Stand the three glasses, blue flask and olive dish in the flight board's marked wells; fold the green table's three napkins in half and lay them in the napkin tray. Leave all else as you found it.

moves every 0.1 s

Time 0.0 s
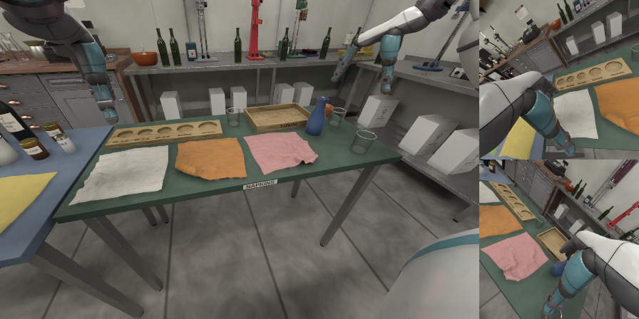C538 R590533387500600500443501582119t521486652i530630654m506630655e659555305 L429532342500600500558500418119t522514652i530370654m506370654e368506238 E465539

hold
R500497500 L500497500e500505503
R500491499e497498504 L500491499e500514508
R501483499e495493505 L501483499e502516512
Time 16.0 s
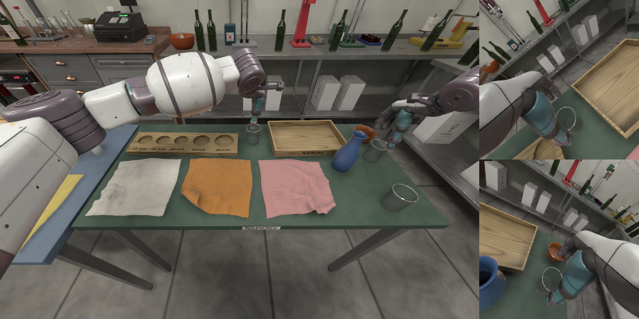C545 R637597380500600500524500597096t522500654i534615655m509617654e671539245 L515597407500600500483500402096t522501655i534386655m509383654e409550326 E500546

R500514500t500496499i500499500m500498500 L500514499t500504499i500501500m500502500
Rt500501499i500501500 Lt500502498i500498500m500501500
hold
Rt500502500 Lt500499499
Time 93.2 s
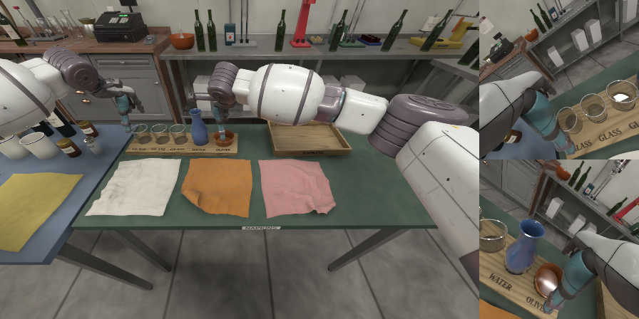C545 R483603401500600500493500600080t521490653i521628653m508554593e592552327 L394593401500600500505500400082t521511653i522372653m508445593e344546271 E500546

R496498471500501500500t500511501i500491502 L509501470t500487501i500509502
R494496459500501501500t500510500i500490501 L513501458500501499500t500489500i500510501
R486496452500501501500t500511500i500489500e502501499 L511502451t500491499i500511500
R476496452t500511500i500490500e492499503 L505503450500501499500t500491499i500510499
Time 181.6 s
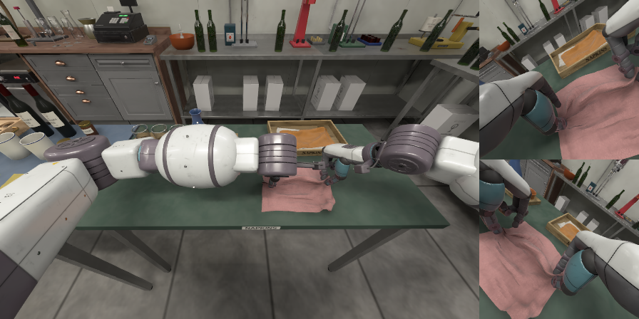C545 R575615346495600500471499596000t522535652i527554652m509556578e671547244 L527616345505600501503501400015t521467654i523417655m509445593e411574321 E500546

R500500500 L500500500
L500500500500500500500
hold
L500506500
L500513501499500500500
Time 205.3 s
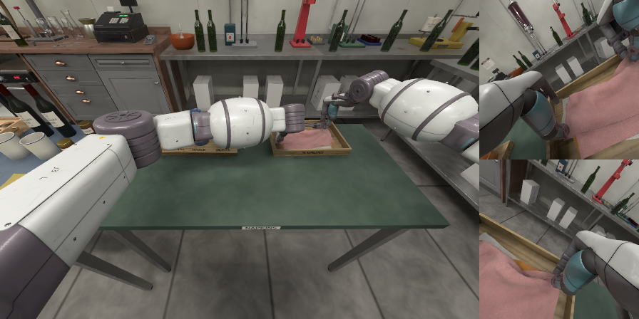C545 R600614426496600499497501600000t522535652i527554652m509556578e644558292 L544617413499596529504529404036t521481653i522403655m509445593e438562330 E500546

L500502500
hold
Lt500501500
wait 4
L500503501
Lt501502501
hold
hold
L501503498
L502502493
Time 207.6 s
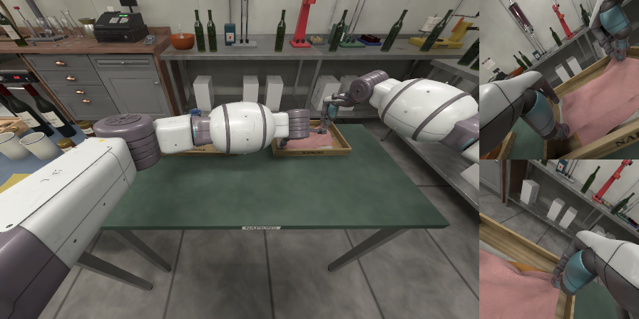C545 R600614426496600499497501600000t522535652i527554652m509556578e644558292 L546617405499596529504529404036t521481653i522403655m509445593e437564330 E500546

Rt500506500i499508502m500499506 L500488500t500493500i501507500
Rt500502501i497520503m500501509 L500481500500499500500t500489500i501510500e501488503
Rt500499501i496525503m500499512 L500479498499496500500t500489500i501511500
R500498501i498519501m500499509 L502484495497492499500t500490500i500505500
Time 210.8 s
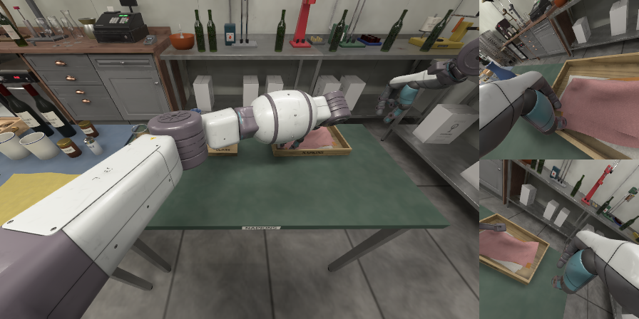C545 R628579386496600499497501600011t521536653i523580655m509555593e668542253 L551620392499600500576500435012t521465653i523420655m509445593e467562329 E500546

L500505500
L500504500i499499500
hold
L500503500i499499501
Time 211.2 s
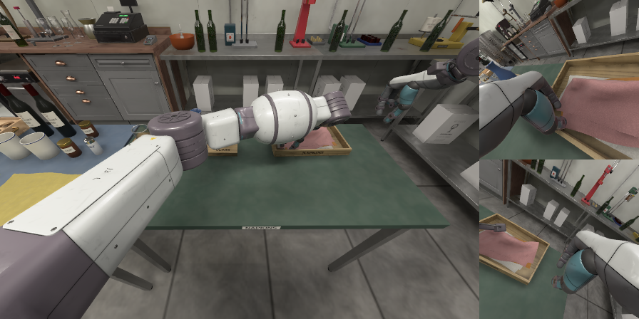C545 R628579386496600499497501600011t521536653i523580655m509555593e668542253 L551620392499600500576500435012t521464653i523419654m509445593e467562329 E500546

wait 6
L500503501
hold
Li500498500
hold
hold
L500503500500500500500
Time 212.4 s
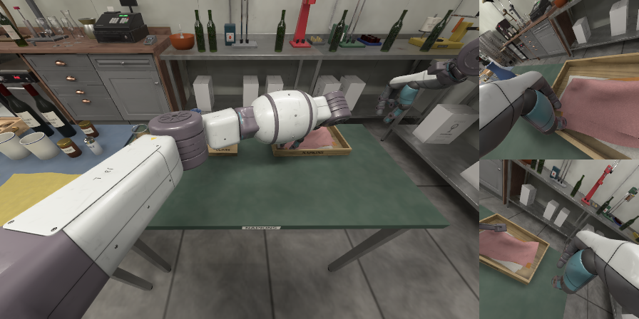C545 R628579386496600499497501600011t521536653i523580655m509555593e668542253 L551620392499600500576500435012t521465653i523420655m509445593e467562329 E500546

Li499498500
hold
hold
L500503500500498500500t500496500i500503500
L500503500500495500500t500495500i500504500
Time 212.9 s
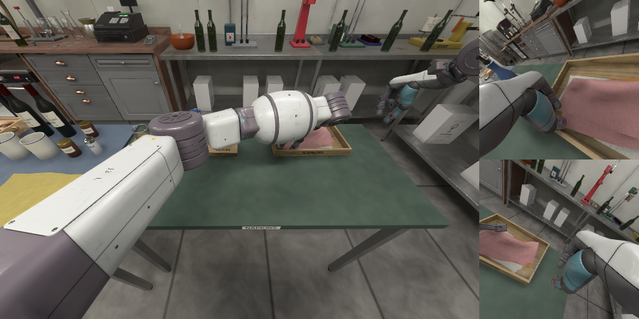C545 R628579386496600499497501600011t521536653i523580655m509555593e668542253 L551620392499600500577501437010t521463653i523420655m509445593e467562329 E500546

L500503500500493500500t500495500
L500503500500492500500t500495500i500504500
L500503500500492500500t501495500i501504500
L500503501500491500500t501495500i501504500
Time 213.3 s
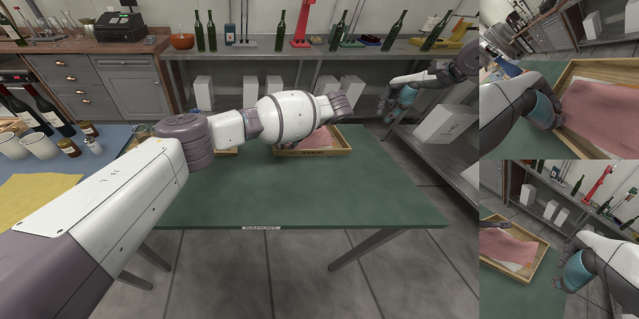C545 R628579386496600499497501600011t521536653i523580655m509555593e668542253 L551620392499600500583501444003t521458653i524424655m509445593e470563329 E500546

L500503500499491500500t501496500i501505500
L501503500499492500500
L501503500500492500500t500498499i500502499
L500503500500492500500t501493498i501505498m500501498
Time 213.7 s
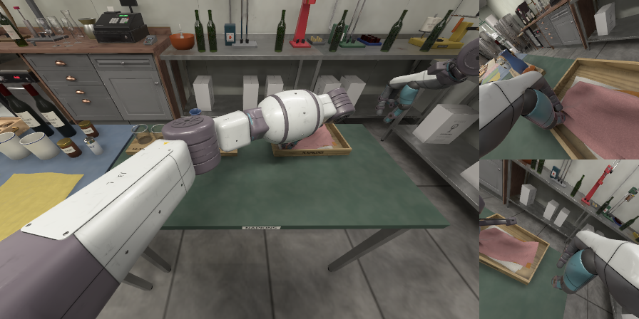C545 R628579386496600499497501600011t521536653i523580655m509555593e668542253 L551620392499600500589500455000t521454653i524428655m509445593e474564328 E500546

L500503500500492500500t501490497i501509497m500501496
L501503500500492500500t501490497
L501502499500493500500m500500496
Lm500500496
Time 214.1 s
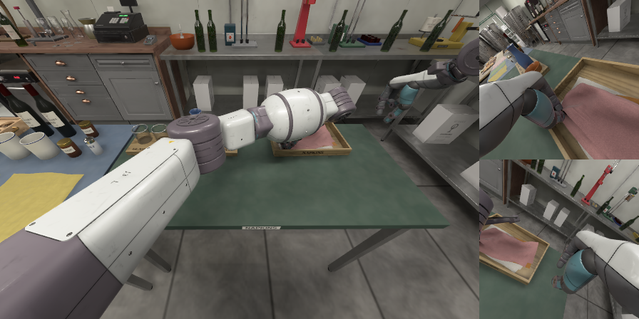C545 R628579386496600499497501600011t521536653i523580655m509555593e668542253 L551620392500600500594500465000t522451652i525431654m509446588e478563327 E500546

Lm500500496
Lm500500496
Lm500500496
Lt501495498i501505498m500500498e500488503
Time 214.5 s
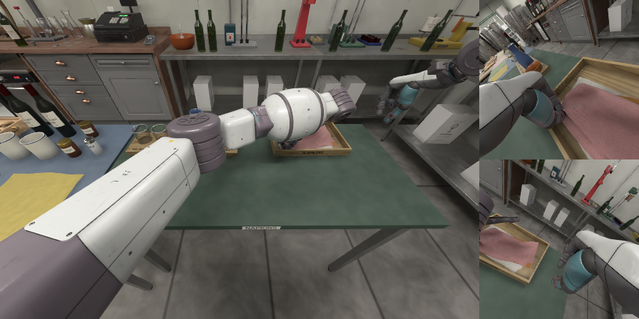C545 R628579386496600499497501600011t521536653i523580655m509555593e668542253 L551620392500600500594500465000t522451652i525431654m509446583e478562327 E500546

L500500500t500502500i500498500m500500503
L500499500t500510501i499491501m500500506e500487503
Lt499513501i498488501e500490502
Lt500513501i498488501
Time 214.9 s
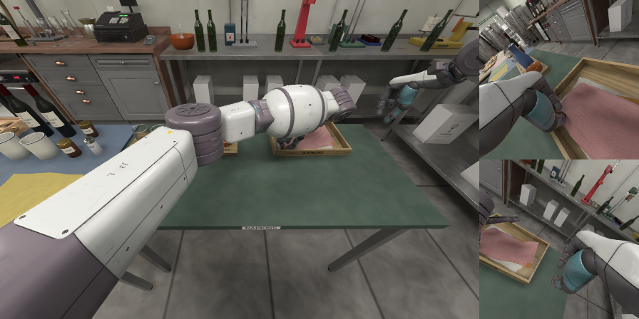C545 R628579386496600499497501600011t521536653i523580655m509555593e668542253 L551620392499600500594501465006t521461653i524423654m509446588e477557328 E500546

L500499500t500506501i499494501m500500503e499493501
L500498501t500502500e500490502
L499497501i500498501m500500503e499489502
L500495500i500501500m500500503e501490502
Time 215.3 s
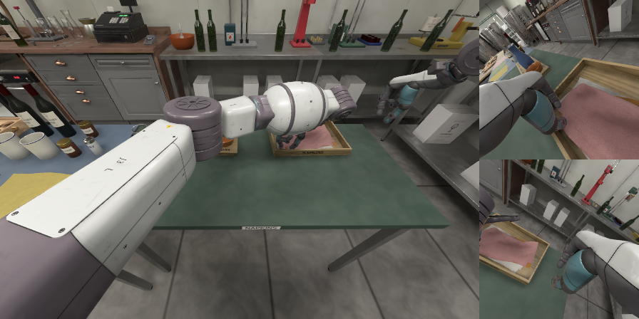C545 R628579386496600499497501600011t521536653i523580655m509555593e668542253 L550619392500600500594500465012t521464653i523418655m509446591e477554329 E500546

L500491500
L500485500
L500479500
L500474500i500501500
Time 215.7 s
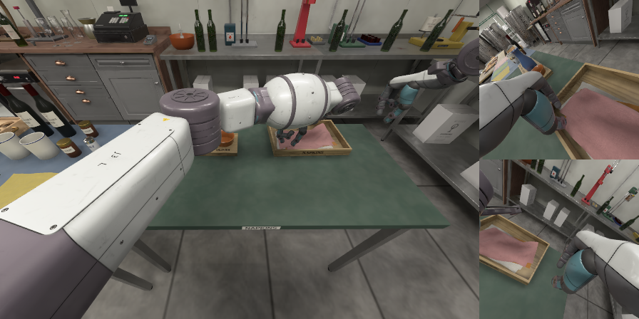C545 R628579386496600499497501600011t521536653i523580655m509555593e668542253 L551613392500600500594500465011t521464653i523419655m509446593e477550329 E500546

L500471500e499481502
L500476500e500482502
L500487500
hold
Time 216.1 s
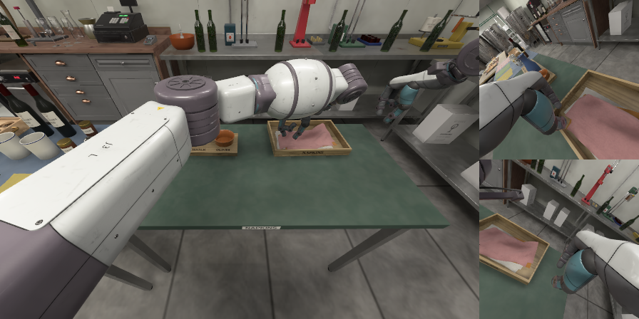C545 R628579386496600499497501600011t521536653i523580655m509555593e668542253 L551604392500600500594500465011t521464653i523420655m509446593e476544330 E500546

hold
hold
Rt500496500i499504500 L499491499t500504501i499497500e499491501
Rt500493500i499507500 L497480496500502500500t500507500i499493499e494481503
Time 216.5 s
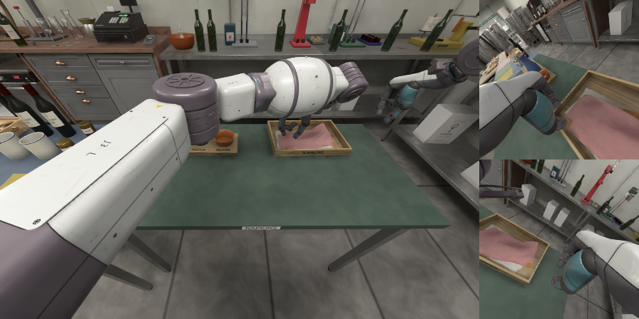C545 R628579386496600499497501600014t521534653i523582655m509555593e668542253 L550602392500600500594500465013t521466653i523418655m509446593e476543330 E500546

Rt500490500i499510500 L491469489500507500500t500510500i499490499e480472506
Rt500489500i499511500 L485467480500512500500t500511500i498489500e465470507
Rt500489500i499511500 L479470474500516500500t500511500i499489500e455463506
Rt500489500i499511500 L476478471499519500500t500511500i499489500e453457503
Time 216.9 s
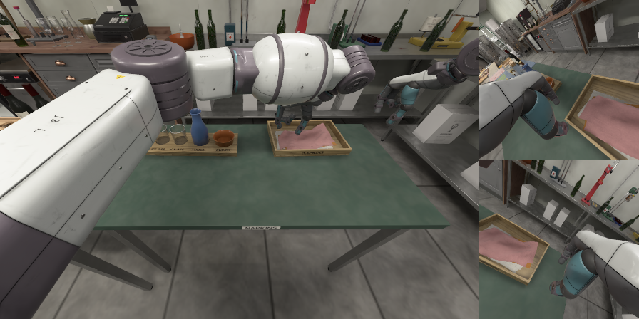C545 R628579386496600499497501600033t521521653i522595655m509555593e668542253 L544590383500600501586501449033t521479653i521405655m509446593e464530333 E500546

Rt500490500i499509500 L475483469499519500500t500510500i500490500e454451499
Ri500506500 L475484469499519500500i500494500e458450495
L475484468499519501500e458459493
L475483469498519501500e456473493
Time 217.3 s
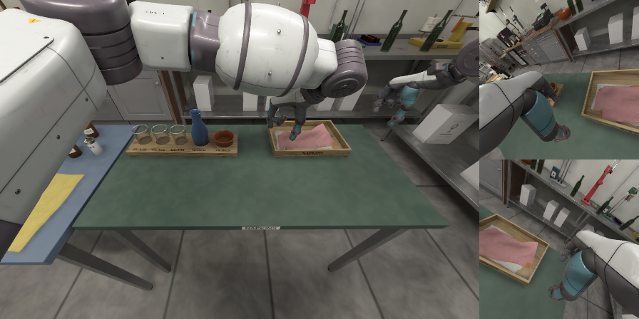C545 R628579386496600499497501600045t521513653i521603655m509555593e668541253 L534584370499600502569502427045t521487653i521397655m509446593e445511331 E500546

L476486470498518500500e458483493
L478485474499517500500
L483490479499513500500
L489493486499509500500
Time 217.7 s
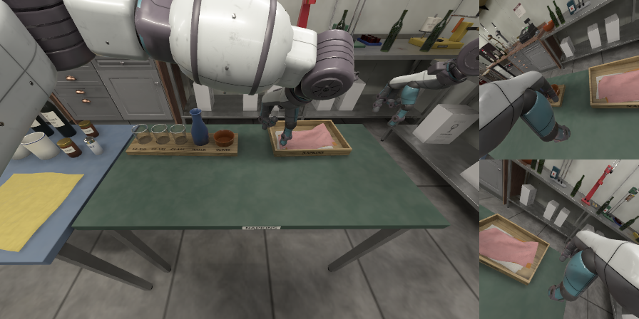C545 R628579386496600499497501600045t521513653i521603655m509555593e669542253 L527578360499600501552501414045t521487653i521397654m509446593e430505328 E500546

L496496493
hold
hold
hold
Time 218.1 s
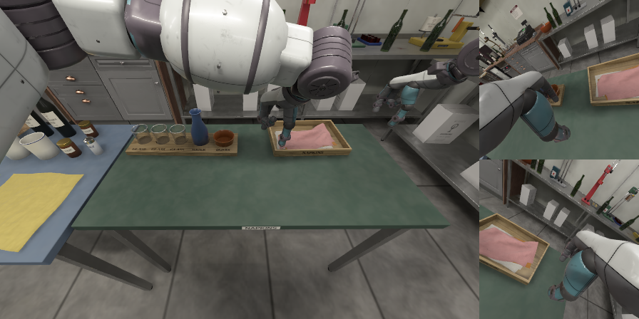C545 R628579386496600499497501600045t521513653i521603655m509555593e668542253 L526578359499600501550501413045t521487653i521397654m509446593e427505327 E500546

R495502503502499500500t500504500i500499500 L505503507501503500500t500496500i500502500
R490505506503499500500t500507500i500495500 L512507514502507500500t500493500i500505500
R484511511505499500500t500510500i500492500 L520513523504511501500t500490500i500509500
R480515515507498499500t500511500i500490500 L526517530506515501500t500489500i500510500e515507504
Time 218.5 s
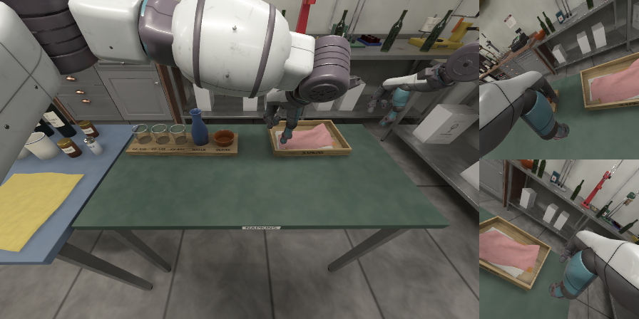C545 R623582389496600504495495600034t521521653i521597655m509555593e668543254 L532581366498600504540504408034t521479653i521404655m509446593e430507328 E500546

R477518516508497499500t500504500i500494500 L530520534507517501500t500501500i500502500e516507504
R477518516508497500500t501507499i501491499m500500498 L530521535507517500500t501492499i501509499m500500498e517512505
R476519516509498500500t500498500i500498500m500499500 L530521534507517500500t500501500i500501500m500499500e514515505
R476521516509498500500t500501500i500497500m500500501 L529522533508518500500t500496500i500504500e514517505
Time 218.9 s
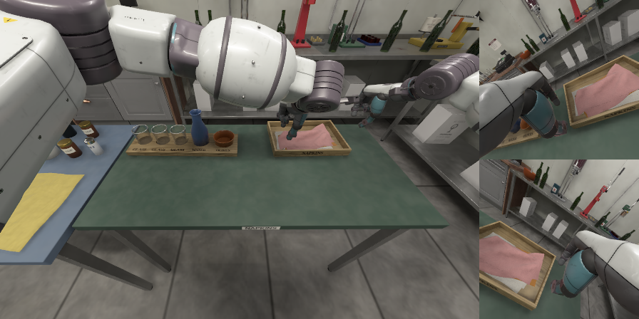C545 R615589396497599514492485599025t522527653i522589654m509554592e666546257 L542589379498599512520512403025t521474653i522410654m509446592e437511330 E500546

R477524515509497500500t500506499i501493499m499500500e498505505 L528524533508517500500t501495499i501505499m499500500e513517504
R479522515509497500500t501521496i503479495m500500497e496513507 L527523532507517500500t502480496i503520496m500500497e512517504
R481527512507498500500t500501500i500501500m500501500e497514505 L524528528506515500500t500499500i500501500m500501500e511521504
R484529511506498500500m500500501e495518506 L521528524506513499500t500494499i500505500m500500499e510521504
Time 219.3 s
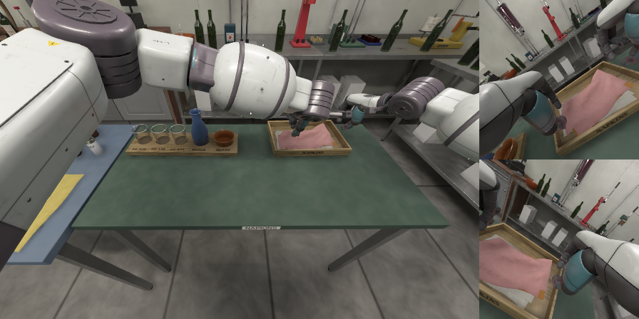C545 R606598402496597525488475596007t522538651i524577652m509554591e664551261 L553598392500598521496521402009t522463651i524422652m509446591e443518332 E500546

R490530507505499500500 L513532516504508499500t499510502i498490502m500500502e507522503
R494532503 L507531508503505499500e503520502
R498526501 L502527503e503518502
R500520500 L501520500e501513501
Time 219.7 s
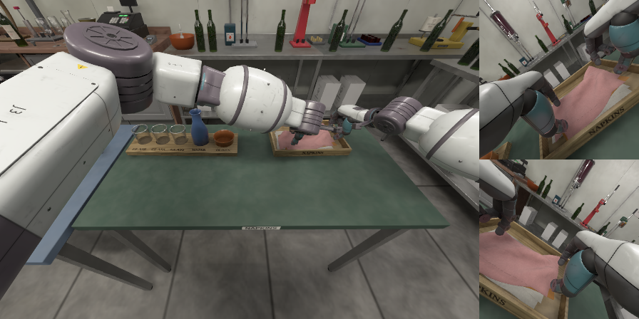C545 R603611404496596529488470595023t521528653i522589654m508554593e663556262 L557611397502597524488524404023t521472653i522412654m509446593e446526333 E500546

R500513499 L500513499
hold
hold
L499500500
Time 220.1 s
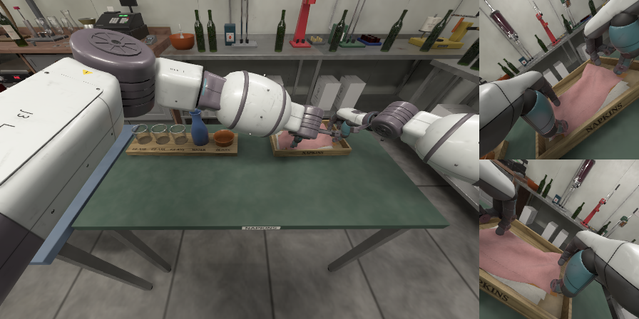C545 R603613404496595529488470595023t521528653i522589654m508554593e663557262 L557614397503597525488525404023t521473653i522412654m509446593e447528333 E500546

hold
hold
R500502501 L500502500
R499505500 L500505500
R498508500 L500508500
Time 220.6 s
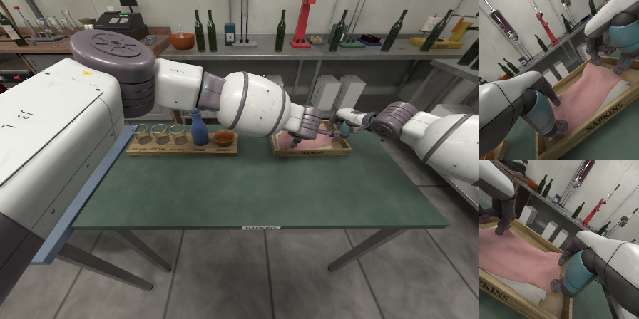C545 R603614404496595529488470595023t521528653i522589654m508554593e663558262 L557614397503597525488525404023t521473653i522412654m509446593e446529333 E500546

R498509500 L500509500
R499508500 L500508500
R499508500 L500508500
R500508500 L500508500
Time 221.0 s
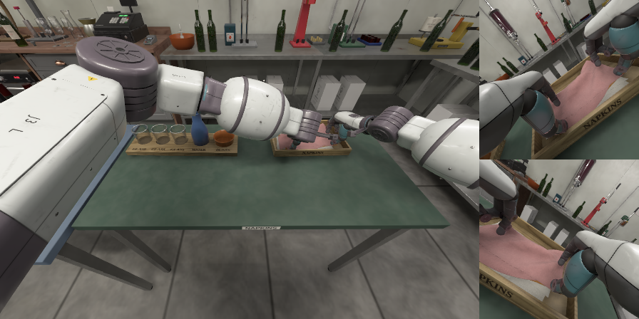C545 R602617404496595529488470595023t521528653i522589654m508554593e662559262 L557617397503597524489525404022t521471653i522412654m509446593e447531334 E500546

R500509500 L500507500
R500508500
L501503499
R501506501t500497501 Lt500505501
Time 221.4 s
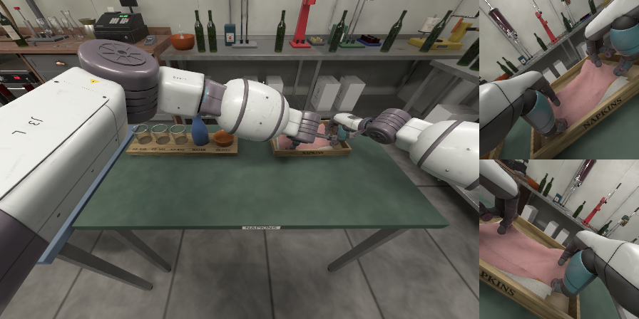C545 R602619404496596529488470595021t521530652i522589654m508554593e662560263 L557618397503597524489524404019t521469653i522412654m509446593e447532334 E500546

R501505502 L501504499t500506501
R501504501 Lt500507501
Rt500496501
Lt501508501
Lt501508500
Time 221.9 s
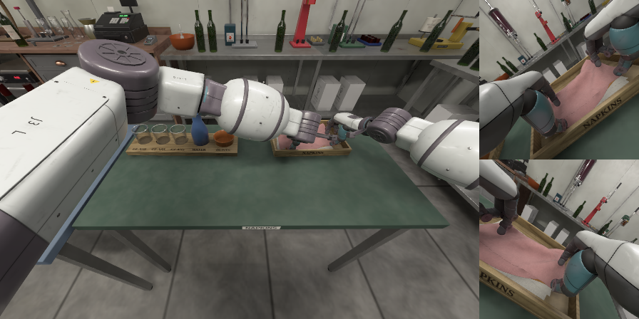C545 R602618404496596529488471595022t521529653i522589654m508554593e662560263 L557618397503597524489524404020t521470653i522412654m509446593e447532334 E500546

R500504501 Lt501509500
Rt501496501
Lt500509501
Rt501496501
R501505500
hold
R502505501
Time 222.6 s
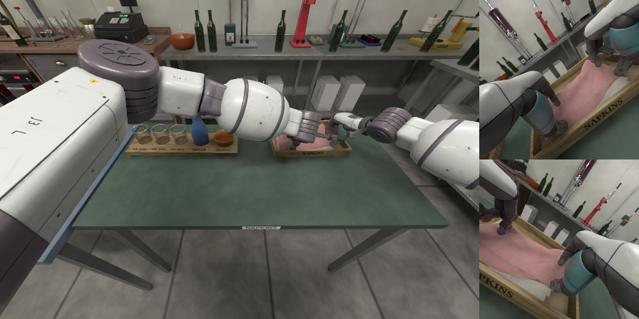C545 R602618404496596529488471595023t522528654i522589654m508554593e662560263 L557618397503597524489524404023t521472653i522412654m509446593e447532334 E500546

R505504503 L501503499
R507504504t500496500
R509504505
R509504505t498497500
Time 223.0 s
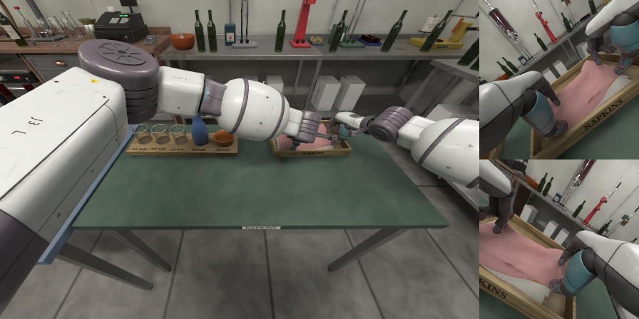C545 R605618406496596529488471595024t524527653i522589654m508554593e662559263 L557618397503597524489525404023t521473653i522412654m509446593e447532334 E500546

R509503505501500499500t497497500 Lt500507501
R509503505
R509503505t497498500
R508503504t497499500
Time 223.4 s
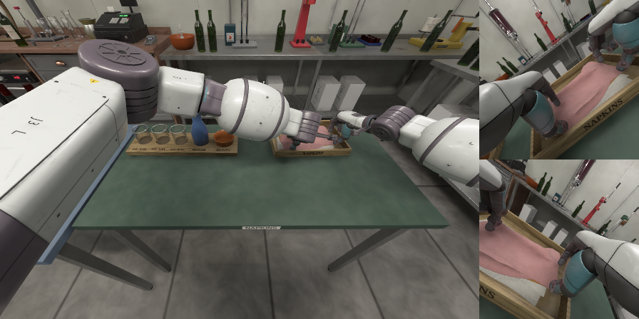C545 R607618407496595529487470595025t523526653i522589654m508554593e662559264 L557618397503597524489525404023t521473653i522412654m509446593e447532334 E500546

Rt497499500
Rt496500500
R502503501
Rt496500500
Rt497500500
hold
Rt498500500 Lt501506501
hold
L500503499
R502500501t499500500 L500501499t500506501
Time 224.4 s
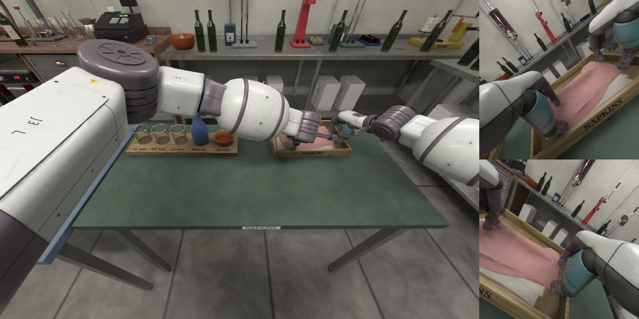C545 R608618408496595530487470595024t520527653i522589654m508554593e662559264 L557618397503597524488525404023t522473654i522412654m509446593e447532334 E500546

R502498501t499501500 L500499499
R501491500 L500492500
R500482499t501501500 L500483501t500503500
R502471499 L498472501t500498499e496483499
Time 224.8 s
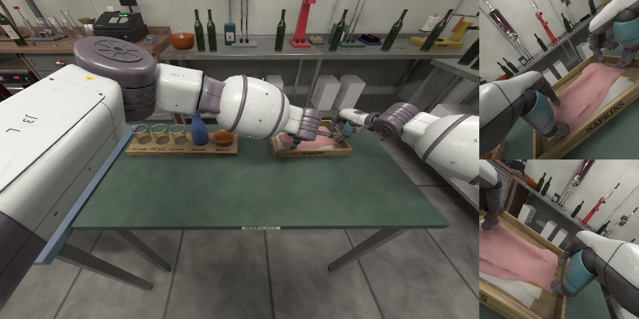C545 R608615408496595530487470595023t520528653i522589654m508554593e662558263 L557615397503597525488525404029t521478654i522412654m509446593e446530333 E500546

R504465500 L496465501t500495499e493476498
R508462500t501500500 L492461500e488473497
R510462500e502492499 L490462499e485476497
R510469500e503488497 L489469499t500498500e486481497
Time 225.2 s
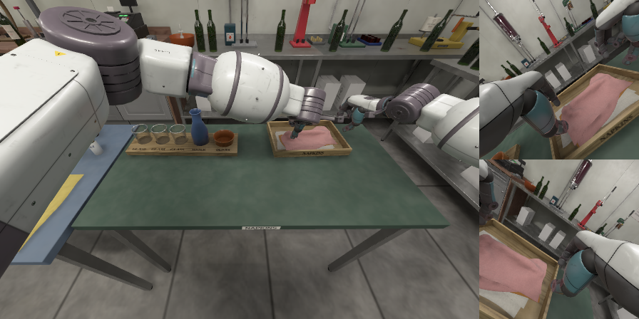C545 R611600408496595530487470595023t521528653i522589654m508554593e664554262 L554599397503597525489525404024t522474653i522412654m509446593e441520332 E500546

R508478500 L493478499e490487498
R505488501 L496489500e495492498
L499497500e498496499
L500501500
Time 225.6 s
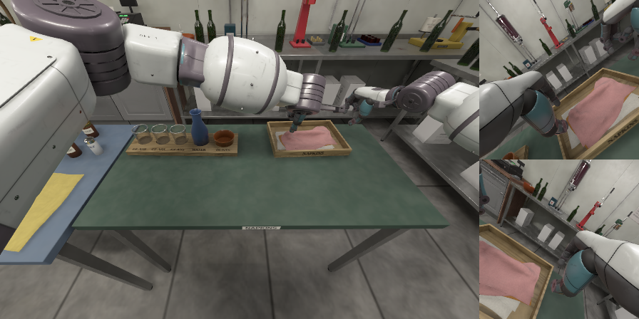C545 R613594408496595530487470595023t521528653i522589654m508554593e664551261 L552593397503597525488525404023t522472653i522412654m509446593e439516332 E500546

hold
R500499500t500498500i499501500 Lt500501500i500498500
R501496495498500500500t500495500i499505500 L496497495498499500500t499505500i499495500
R502493490496501500500t500491500i499508500 L491493490497497500500t499508500i499492500
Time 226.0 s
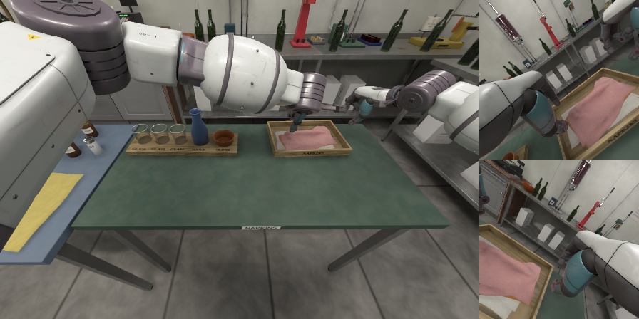C545 R613593407496596529487471595026t521526653i522590654m508554593e664550261 L551593396502597524489524404025t522474654i522410654m509446593e438516331 E500546

R503488482493502500500t500489500i499510500 L485488482495494500500t500511500i500490500
R504484475491503499500t501489500i500511500 L479484475492492500500t500511500i500489500
R506480469489504499500t500489500i500511500 L475480469490491500500t500512500i500489500e481482494
R506478467488504499500t500491500i500508500 L472478467489490501500t500509500i500491500e479481493
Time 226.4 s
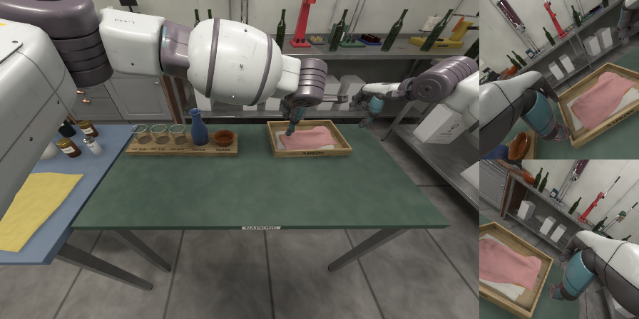C545 R615588399498598520490480597043t521515653i521602655m508554593e666547257 L545588388501599516497516401042t521485654i522399655m509446593e432511330 E500546

R506479469488503500500t500495500 L474479468490490501500i500495500e482482493
R506483472488503500500i500502500 L476482471490491501500e482485493
R505487479490503499500 L481486479492493501500
R503490485493502499500 L487490486494495501500
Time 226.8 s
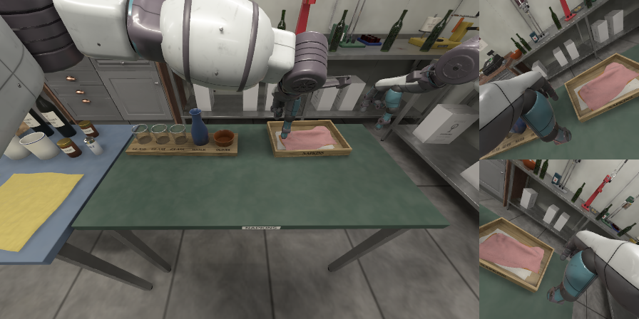C545 R618580386499600504496496600053t521508653i521608655m508554593e668543254 L534580374500600503511503401053t521492654i522392655m509446593e425505327 E500546

R501495492 L493495492
R501498497498500500500
hold
hold
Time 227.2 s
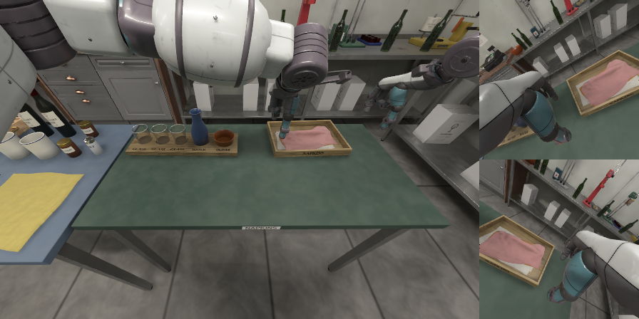C545 R618578383500600500496500600053t521508653i521608655m508554593e668542254 L532578372500600500513500401053t521492654i522392655m509446593e423504326 E500546

hold
hold
hold
hold
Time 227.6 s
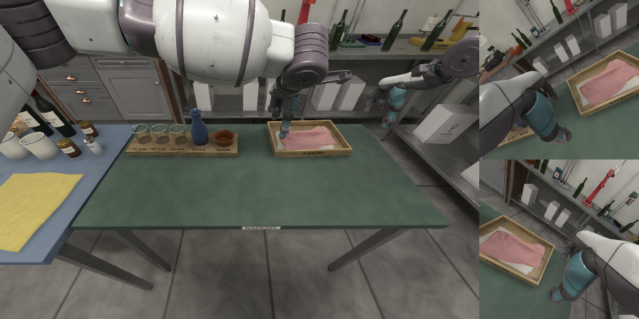C545 R618578383500600500496500600053t521508653i521608655m508554593e668542254 L532578372500600500513500401053t521492654i522392655m509446593e424504326 E500546

hold
hold
hold
hold
